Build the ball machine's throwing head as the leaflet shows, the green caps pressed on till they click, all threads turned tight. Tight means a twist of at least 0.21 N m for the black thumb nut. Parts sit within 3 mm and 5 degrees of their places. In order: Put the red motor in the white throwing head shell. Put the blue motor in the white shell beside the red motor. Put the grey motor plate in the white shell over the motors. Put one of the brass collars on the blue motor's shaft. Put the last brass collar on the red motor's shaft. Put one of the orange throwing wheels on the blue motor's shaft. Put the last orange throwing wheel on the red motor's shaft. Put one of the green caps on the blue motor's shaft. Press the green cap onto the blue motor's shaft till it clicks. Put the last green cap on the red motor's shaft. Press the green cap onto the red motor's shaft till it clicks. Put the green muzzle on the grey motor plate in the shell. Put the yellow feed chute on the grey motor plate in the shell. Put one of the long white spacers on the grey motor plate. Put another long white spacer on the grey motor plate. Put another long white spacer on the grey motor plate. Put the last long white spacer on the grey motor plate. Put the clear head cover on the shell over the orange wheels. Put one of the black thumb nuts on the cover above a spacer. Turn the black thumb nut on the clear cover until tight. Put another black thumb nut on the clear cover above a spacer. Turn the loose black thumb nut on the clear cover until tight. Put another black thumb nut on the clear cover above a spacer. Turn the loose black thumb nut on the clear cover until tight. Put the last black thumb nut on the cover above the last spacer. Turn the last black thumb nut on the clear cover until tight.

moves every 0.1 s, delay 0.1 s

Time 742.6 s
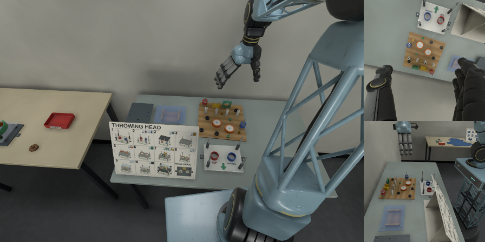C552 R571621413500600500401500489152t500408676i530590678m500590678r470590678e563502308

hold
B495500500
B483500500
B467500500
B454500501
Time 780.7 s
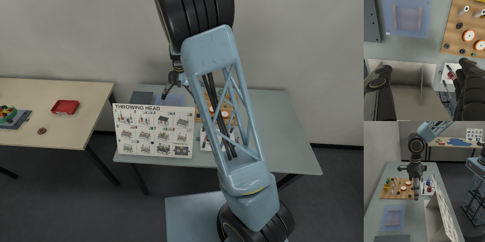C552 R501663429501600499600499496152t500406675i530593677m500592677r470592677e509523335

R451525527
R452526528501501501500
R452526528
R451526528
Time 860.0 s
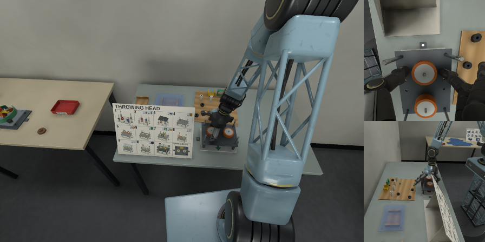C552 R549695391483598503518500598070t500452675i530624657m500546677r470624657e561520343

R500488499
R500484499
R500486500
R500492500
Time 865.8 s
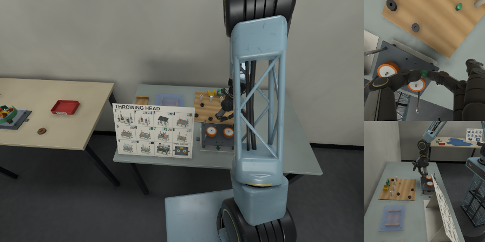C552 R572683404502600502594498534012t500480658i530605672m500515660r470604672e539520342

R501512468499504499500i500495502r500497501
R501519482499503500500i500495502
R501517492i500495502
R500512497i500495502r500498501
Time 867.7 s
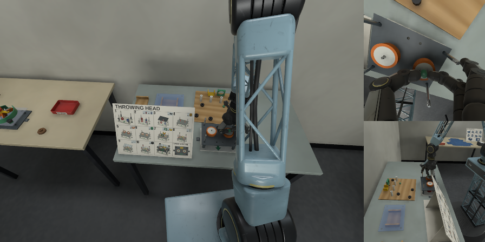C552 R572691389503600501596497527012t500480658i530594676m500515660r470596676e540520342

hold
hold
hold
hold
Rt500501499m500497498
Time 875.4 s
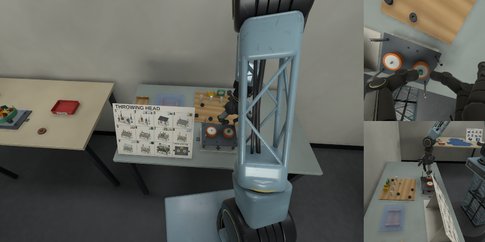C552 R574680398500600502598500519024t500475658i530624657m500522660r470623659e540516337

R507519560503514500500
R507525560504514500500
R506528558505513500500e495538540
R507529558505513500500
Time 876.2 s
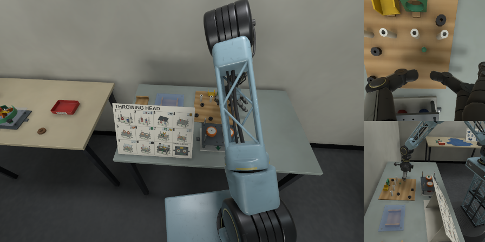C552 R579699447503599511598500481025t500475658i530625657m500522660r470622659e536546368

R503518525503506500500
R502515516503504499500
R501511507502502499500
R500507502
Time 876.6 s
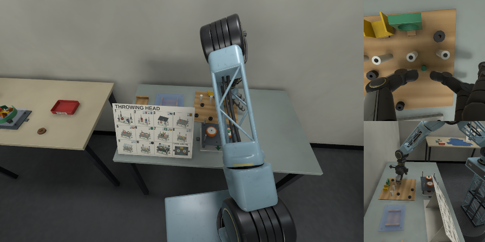C552 R581707457504599514596500473025t500475658i530625657m500522660r470622659e535558376

hold
hold
hold
hold
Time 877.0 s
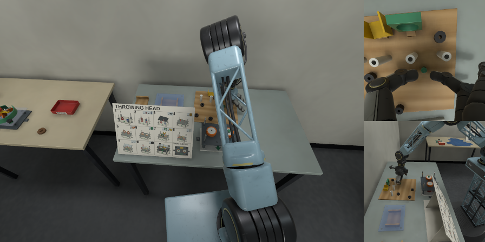C552 R581708457504599514596500473025t500475658i530625657m500522660r470622659e535558376

hold
R499502501
R499505501
R499511501
R500516500
R501517500
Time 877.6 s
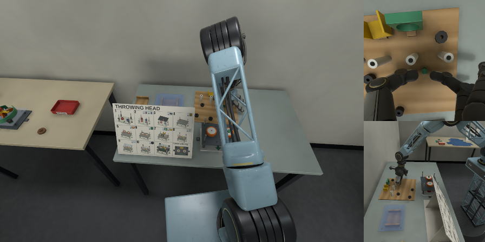C552 R580710458504599514596500473025t500475658i530625657m500522660r470622659e535560377

R501514499
R500508499
hold
Rm500501501
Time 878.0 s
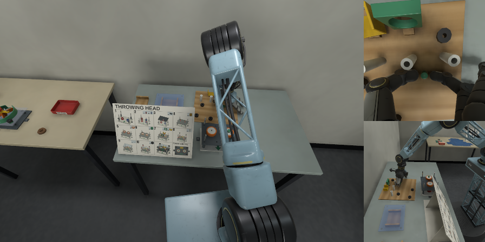C552 R581715458504599514596500473024t500475657i530625657m500522659r470622659e536563379

hold
Rt500501501m500500501r500502498
R499501500t500504501m500496501
R499499500
Rt500504501m500496501r500503497
Rt500504500m500495500
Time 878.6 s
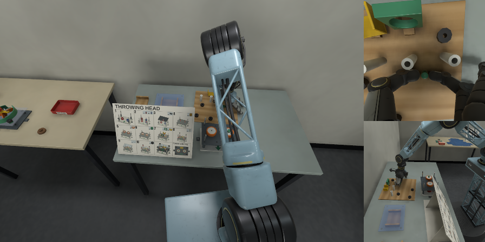C552 R580715458504599514596500473018t500478658i530625657m500519660r470621660e536563379

Rm500495500
Rt500503500m500495500
Rt500499499i500500501m500499499
R501499499t500501499i500496503m500497498r500501499
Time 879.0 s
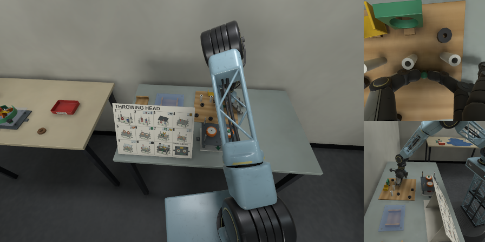C552 R580714458504599514596500473013t500480658i530625657m500516661r470621661e536563379

R500493499t500502498i500493506m500495497r500496503
R499485498500499500500i500493506r500493506
R495477491500494500500t500504499i500492506m500495498r500493506
R492474481500488500500t500504499i500492506r500495504
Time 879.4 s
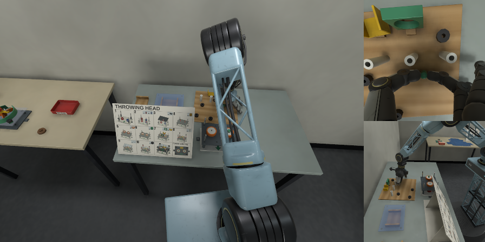C552 R580710457504599514597500474012t500480657i530619662m500515659r470614666e536560377

R486473467500480500500i500492506r500495503
R480475456500473500500i500492505m500495498
R477476451500469500500i500492505r500498501
R477477450499468499500i500492505r500495503
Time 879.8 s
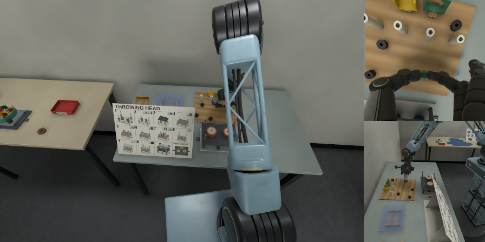C552 R573700442500599516600499506012t500481658i530609669m500515660r470608670e540544367

R477478450499468499500i500492505r500494504
R476478450499469500500i500492504
R477478450499469500500
R477480449499468500500i500495502r500499500
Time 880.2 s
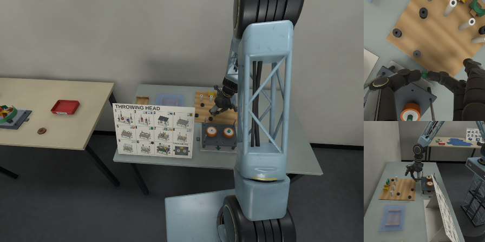C552 R562689419494599514584497555012t500481658i530598675m500515660r470603673e548524348

R476485448499467500500i500496502r500501499
R477490449499468500500
R480496456499472500500r500498501
R483502465499477500500
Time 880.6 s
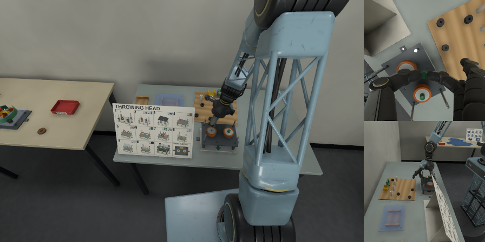C552 R553685400490599511555496584012t500481658i530595676m500515660r470603673e552516338

R489509477499485500500
R495512487499492501500
R497511494499497501500r500498501
R500506499
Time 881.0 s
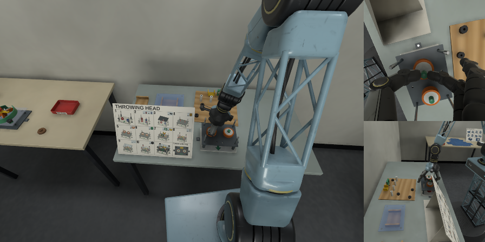C552 R549688391488599508537497593012t500481658i530594676m500515660r470600674e556515335

hold
R500501500500500500500
hold
hold
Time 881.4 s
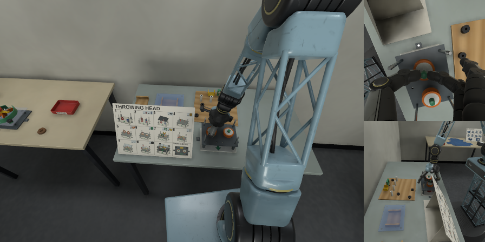C552 R548689391488599508537497593012t500481658i530594676m500515660r470599675e556516337

hold
R500500501500500501500
R500500501500500502500
R500501501
R500502500
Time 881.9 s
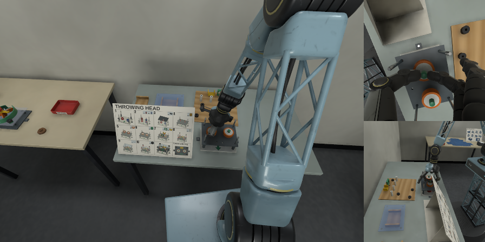C552 R548689391487599508537497593012t500481658i530594676m500515660r470599675e558516337

R499504500
R500505500
R501504500
R500504500
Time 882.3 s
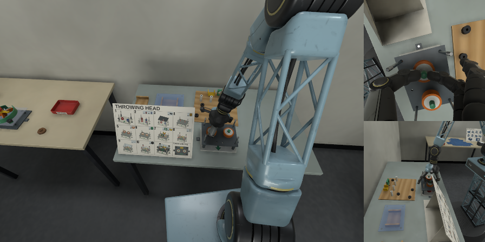C552 R548691391486599508537497593012t500481658i530594676m500515660r470599675e559517338

hold
hold
hold
hold
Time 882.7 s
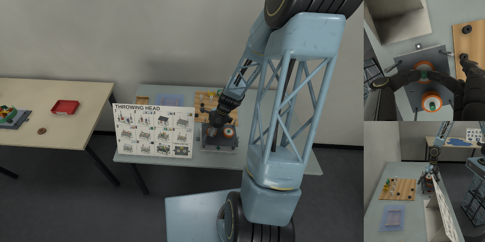C552 R548692391486599508537497593011t500481658i530594676m500516660r470599675e559517339

hold
Rt500501499m500497499
Rt500500501m500499500
Rt500499500m500501500
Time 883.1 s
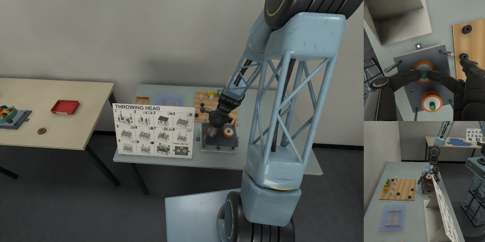C552 R548692391486599508537497593012t500481658i530594676m500516660r470599675e559517339

Rt500499500
Rt500499500m500501500
Rt500498500m500501500
Rt500494500i500502499m500506500r500502499
Rt500493500i500515492m500507500r500513492
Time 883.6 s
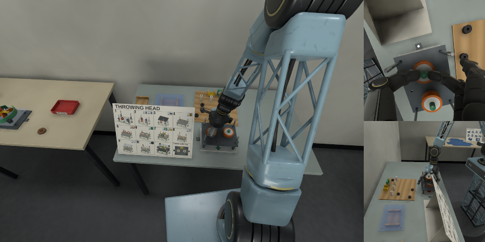C552 R548692391486599508537497593015t500479658i530594676m500518660r470599675e559517339

Rt500496500i500517491m500505500r500519488
Rt500499500i500517490r500519487
Ri500516489r500513490
Ri500514489
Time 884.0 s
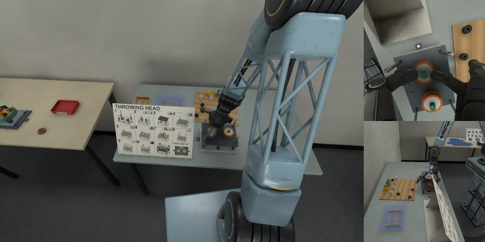C552 R548692391486599508537497593026t500474658i530612667m500523660r470618663e559518339

Rr500505496
hold
Ri500503498
Rr500505496
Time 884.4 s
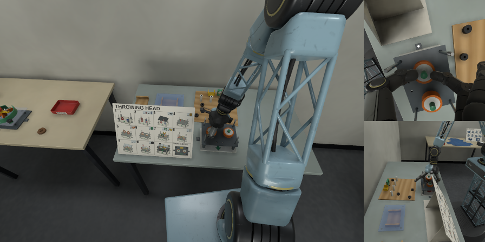C552 R548692391486599508537497593025t500474658i530623658m500523660r470621660e559518339

hold
R500498500
R500496500i500501499
R500494500i500502498
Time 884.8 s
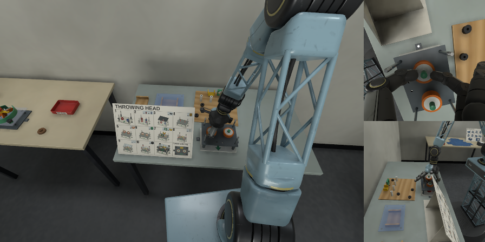C552 R548691391486599508537497593025t500474658i530623659m500523660r470625657e559517339

R500492500
R500491500
R500493499499500498500
R500497500497500495500
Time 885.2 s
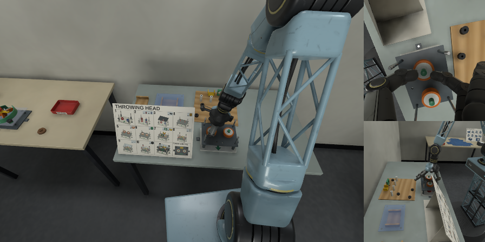C552 R548688391486599508537497593025t500474658i530623659m500523660r470625657e558515336

R500499501495500492500e468501502
R500499500494500491500
R501499500495499491500e471503503
Ri500503497
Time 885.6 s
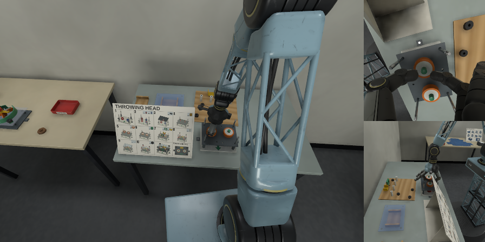C552 R549687391497600502537500593025t500474658i530623659m500523660r470625657e547515337

R500500500499500498500
hold
hold
Rt500502500i500502498m500498500
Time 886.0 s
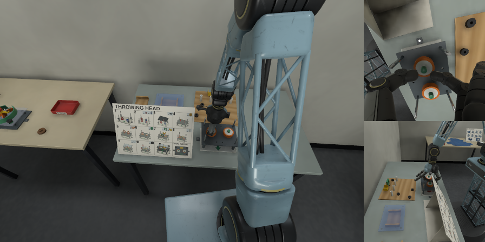C552 R549687391500600500537500593025t500474658i530622659m500523660r470625657e543516337

Rt500505500m500495500
Rm500495500
Rt500504500m500495500
Rt500503500m500495500
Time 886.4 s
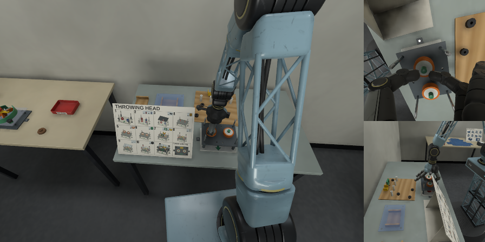C552 R549687391500600500537500593016t500479658i530621660m500518660r470625657e543516337

Rt500503500m500495500
Rt500503500m500495500
Rt500504500m500495500
Rt500504500m500495500
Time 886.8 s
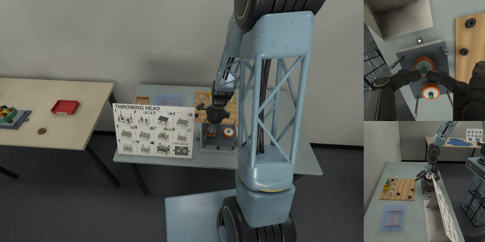C552 R549687391500600500537500593008t500482658i530621660m500513660r470625657e543516337

Rt500504500m500495500
Rt500505500m500495500
Rt500505500
Rt500505500
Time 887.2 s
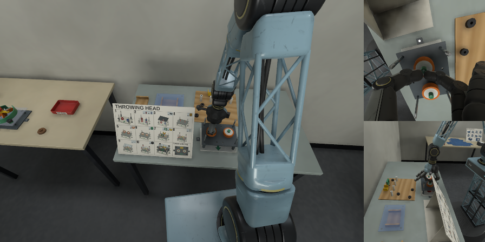C552 R549687391500600500537500593000t500486659i530621660m500508661r470625657e543516337

Rt500505499
Rt500502498i500501499m500496498r500496503
Ri500499501r500494505
Ri500497502r500493506
R500501500i500497502r500493506
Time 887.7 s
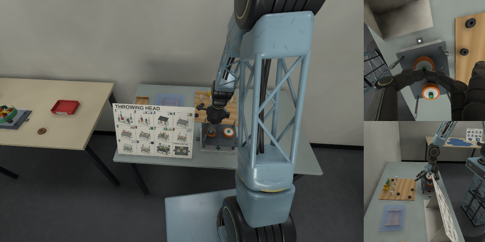C552 R549687391500600500537500593000t500488658i530620661m500508661r470622659e543516337

R500502500r500492506
R500503500i500495504r500495504
R500503500i500494504r500497502
R500504500r500497502
